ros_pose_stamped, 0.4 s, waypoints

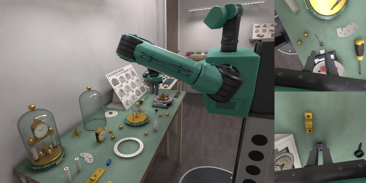R 613 -369 867, -2 12 -99, -99 -15 1, 11. L 461 -27 996, -1 0 -100, 89 -46 0, 25. Base. Camera 108 936 1383, 42 -84 -34, -90 -43 -7
right_pose: {position: {x: 0.6129, y: -0.3689, z: 0.8673}, orientation: {x: -0.758, y: 0.649, z: 0.047, w: 0.036}}
right_gripper: {position: 0.0114}
left_pose: {position: {x: 0.4611, y: -0.0273, z: 0.9958}, orientation: {x: -0.855, y: -0.518, z: 0.003, w: 0.001}}
left_gripper: {position: 0.0252}
base: {forward: 0.0000, left: 0.0000, turn_left: 0.000}

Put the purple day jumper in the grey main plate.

right_pose: {position: {x: 0.6034, y: -0.3532, z: 0.9208}, orientation: {x: -0.772, y: 0.632, z: 0.048, w: 0.035}}
right_gripper: {position: 0.0000}
left_pose: {position: {x: 0.4664, y: 0.0459, z: 0.9941}, orientation: {x: -0.684, y: -0.729, z: 0.003, w: 0.004}}
base: {forward: 0.0001, left: 0.0001, turn_left: 0.000}
